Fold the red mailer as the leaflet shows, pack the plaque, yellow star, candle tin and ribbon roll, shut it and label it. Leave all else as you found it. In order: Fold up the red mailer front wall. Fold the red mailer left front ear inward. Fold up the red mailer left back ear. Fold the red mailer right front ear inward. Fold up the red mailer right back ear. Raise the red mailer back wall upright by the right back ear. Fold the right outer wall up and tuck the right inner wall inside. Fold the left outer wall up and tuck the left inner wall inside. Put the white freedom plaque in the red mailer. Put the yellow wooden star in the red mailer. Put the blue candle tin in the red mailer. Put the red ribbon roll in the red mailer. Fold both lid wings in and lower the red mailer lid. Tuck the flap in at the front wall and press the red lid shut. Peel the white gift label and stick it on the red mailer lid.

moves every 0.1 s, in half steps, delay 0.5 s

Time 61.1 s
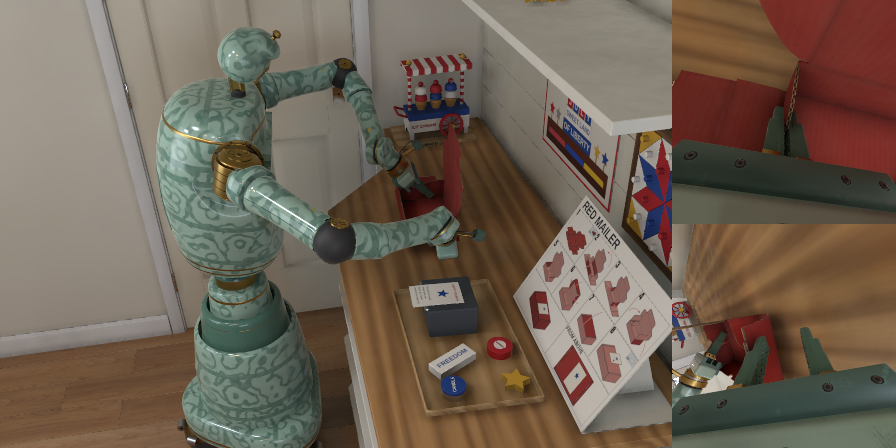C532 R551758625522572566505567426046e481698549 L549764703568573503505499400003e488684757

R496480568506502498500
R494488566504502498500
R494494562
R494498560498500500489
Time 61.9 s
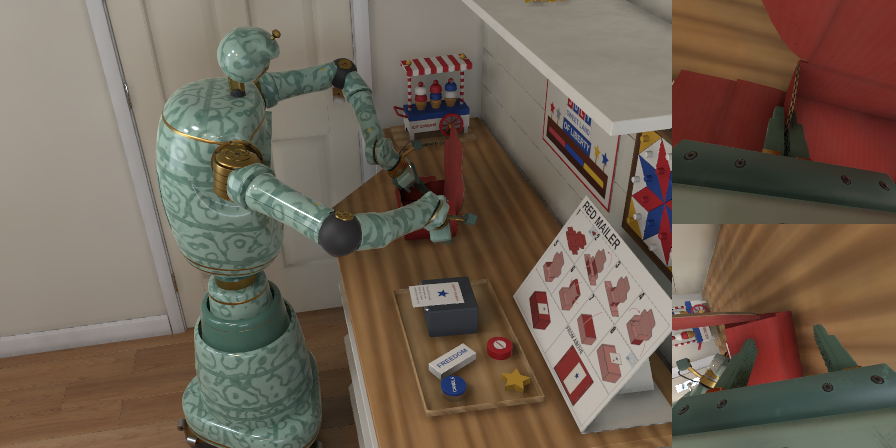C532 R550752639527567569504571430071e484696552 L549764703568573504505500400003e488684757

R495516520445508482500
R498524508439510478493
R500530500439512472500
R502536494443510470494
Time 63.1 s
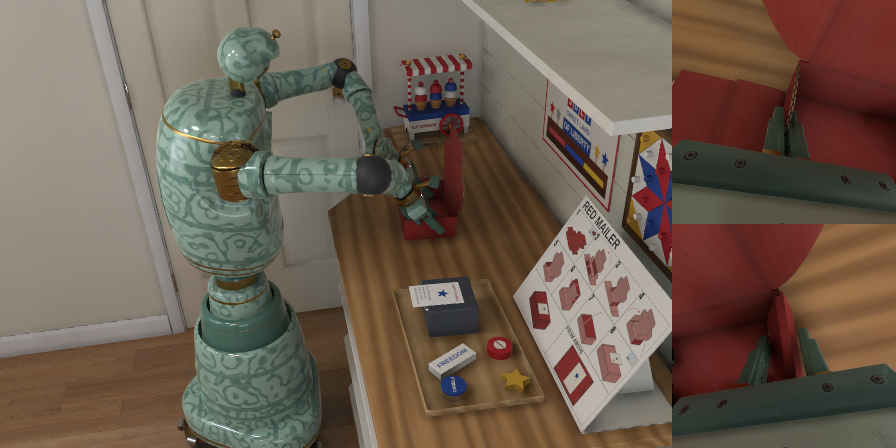C532 R549763652561579507507504400035e503681586 L549764703568573503505500400003e488684757

R500500486498500500490
R502500486498500502491
R502500490496500502492
R502500492496500500493
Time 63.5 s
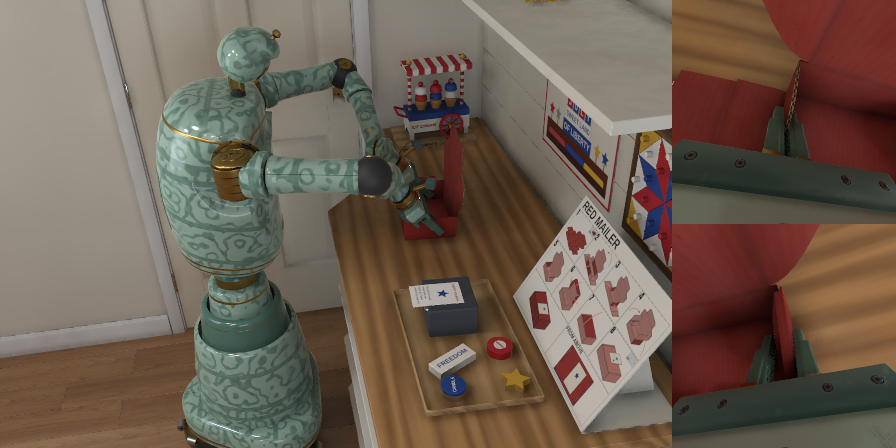C532 R549764651564576505506501400022e503683588 L549764703568573503505500400003e488684757

R500502494498500500494
R500502494500500500494
R500502496500498500495
hold
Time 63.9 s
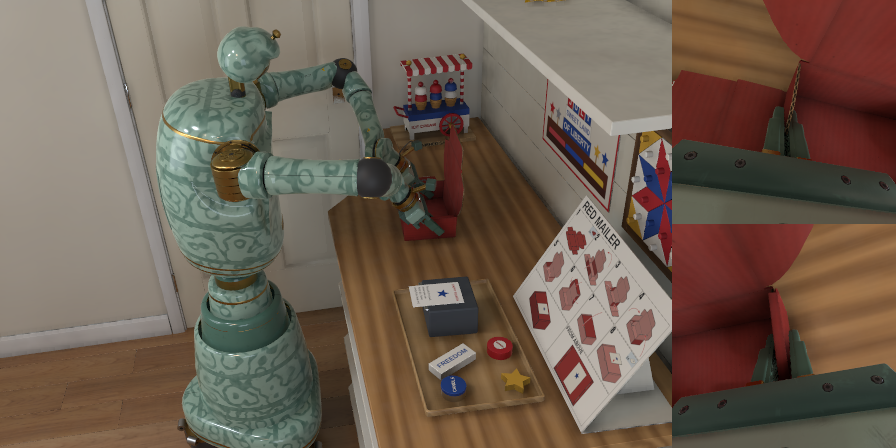C532 R549763650564577505506501400013e503683586 L548764703568573503505500400003e488684757

hold
hold
R500510496500498500506e500500498
R498518496e500506500
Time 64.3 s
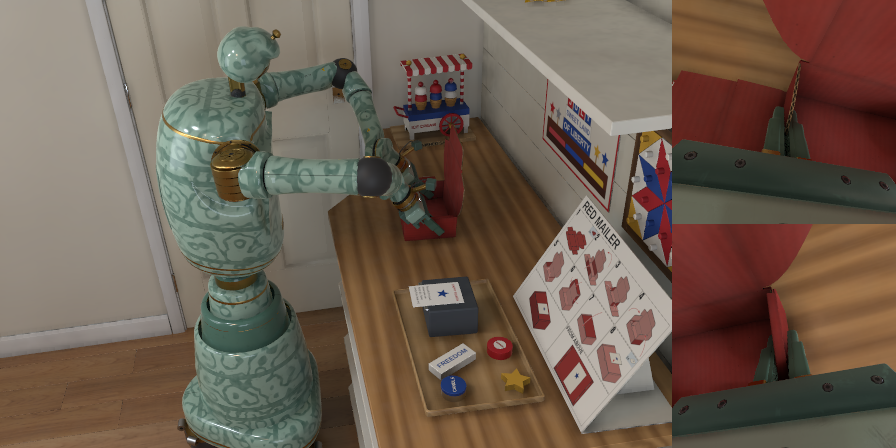C532 R549763650564577503505500400010e503683587 L548764703568573503504500400003e488684757

R498524496
R498528496500498502506
R500532496
R500534496
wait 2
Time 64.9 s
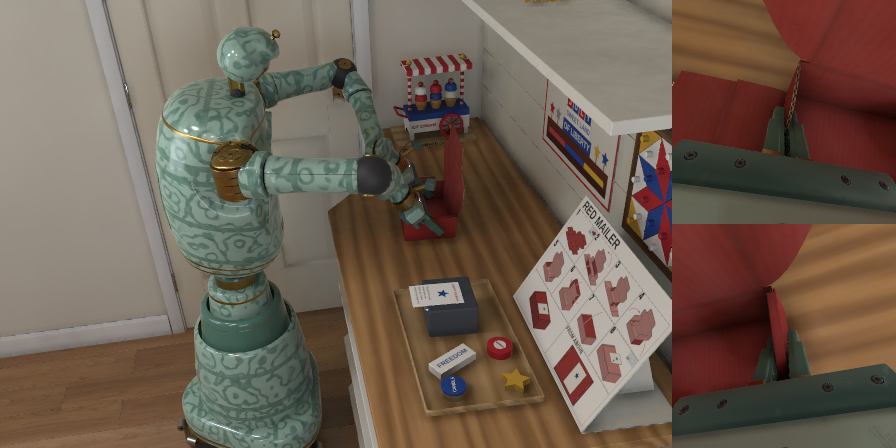C532 R549764649565576503505499400011e503683588 L548764703568573503504500400003e488684757

hold
R502528496500498496511
R502528494496498496500
R502526492490498494500
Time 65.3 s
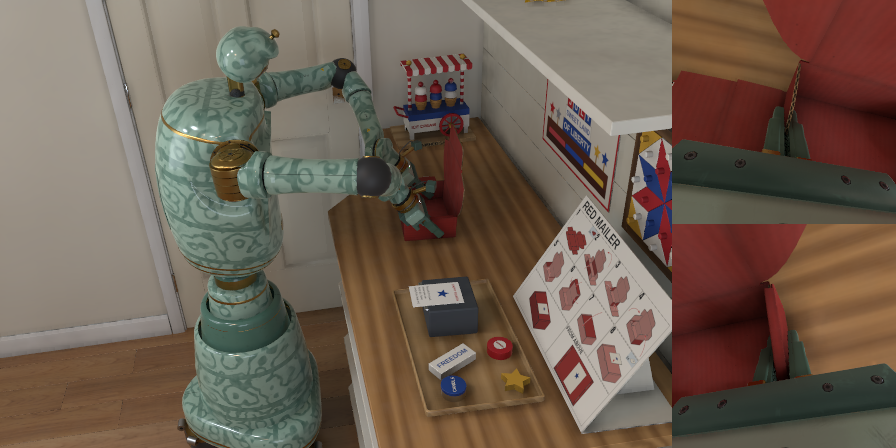C532 R549765649563577503505500400011e503684588 L548764703568573503504500400003e488685757

R504526492488498492500
R504524492488498492500
hold
hold
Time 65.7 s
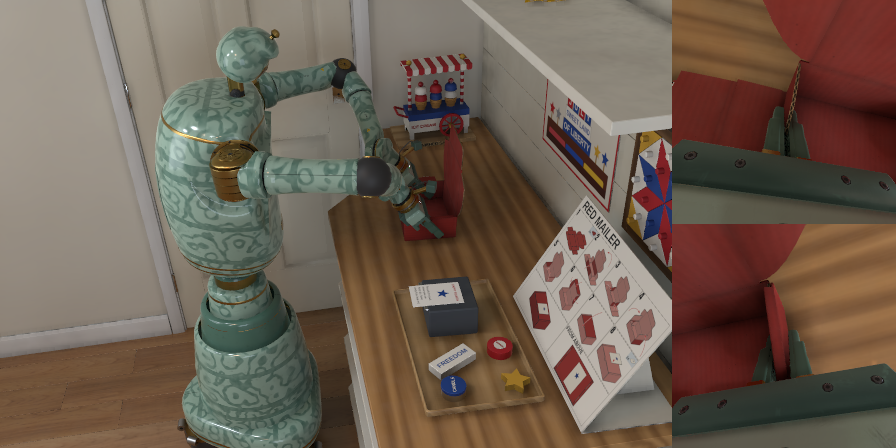C532 R548766650562578503505500400022e503684588 L548764703568573503504500400003e488685757

hold
R502516498502502492500 L500508504502498494500
R502506502508502492500 L500510504502498490500
R500498504510502492500 L500510504502498490500
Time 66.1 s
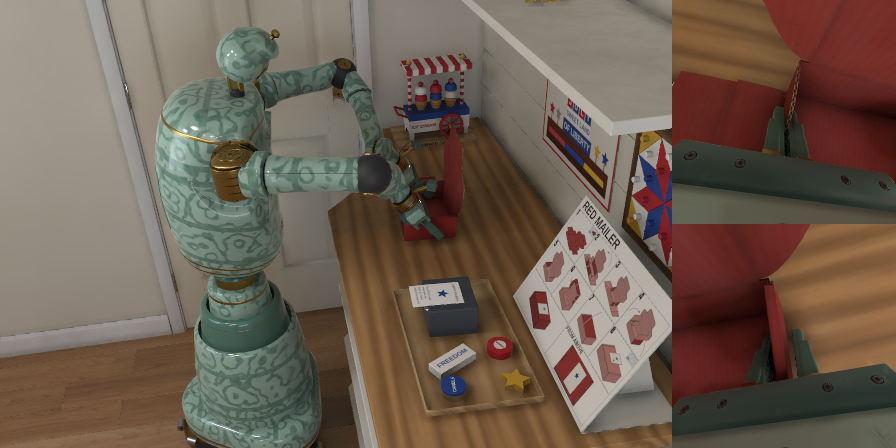C532 R548766649562579498506493400022e503683590 L548764703568573503504500400003e488685757

R498492506510502492478
R498494504508502494500
hold
hold
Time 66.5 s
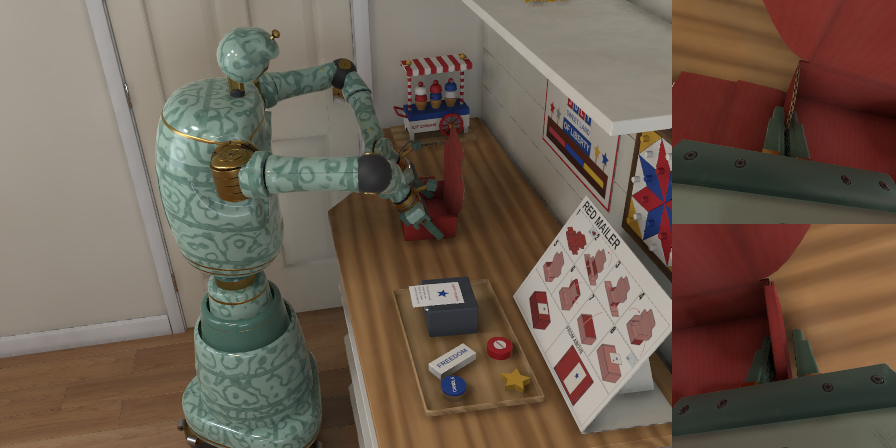C532 R548766649562579499506494400022e503683590 L548764703569572503504500400003e488685757

hold
hold
hold
hold
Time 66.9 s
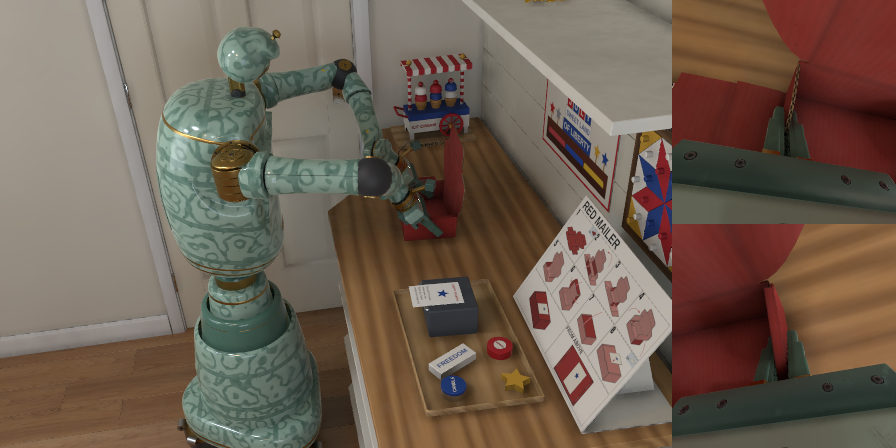C532 R548764649563577502504500400010e503683588 L548764703570571503504500400003e488685758

R500500502502498498510
R500500502502498498508
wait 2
L498512504500498496500
L496514504500498498500
L496516504500498502500
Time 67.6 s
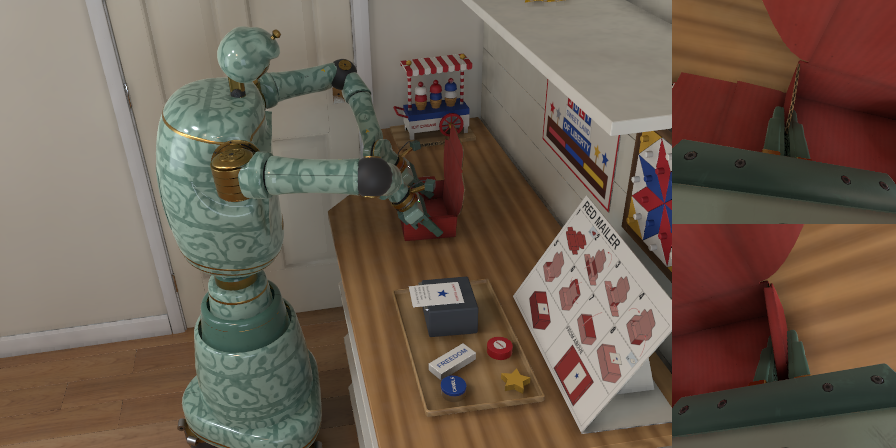C532 R548764650564577502504499400019e503683588 L548764703570571503504500400003e488685758

L494518502500498504500
R502500500500500500483
L494518502500498504500
hold
hold
